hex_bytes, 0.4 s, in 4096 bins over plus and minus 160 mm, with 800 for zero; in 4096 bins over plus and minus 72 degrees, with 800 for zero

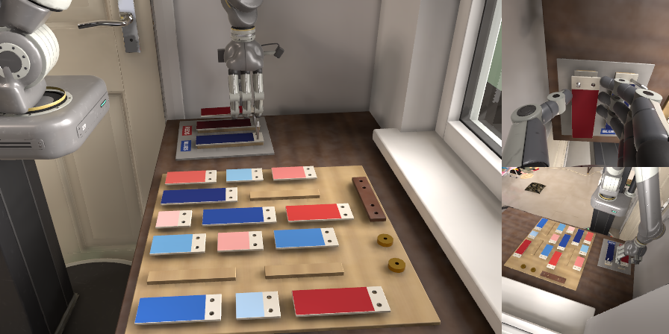R -26 476 1149, 0 100 -2, 9 -2 -100, 46, tips 0 -36 176, 30 34 178, 0 33 178, -30 33 178. Camera 548, -1 50 87, 100 2 0

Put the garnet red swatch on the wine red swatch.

8037FC92B8057FF801CB2800800800800800800800800800800800800
